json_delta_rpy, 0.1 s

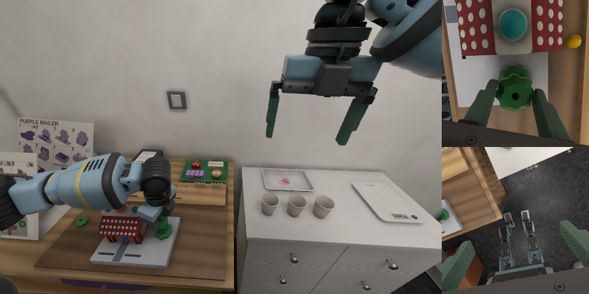R 426 -73 441, 0 0 -100, 0 -100 0, 110. L 407 276 97, 2 18 -98, 99 -12 -1, 45. Base. Camera 142 19 579, 82 18 -54, 21 -98 0

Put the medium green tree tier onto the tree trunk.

{"left": {"position": {"x": 0.1, "y": 0.1, "z": -8.2}, "grip": 0.36}}
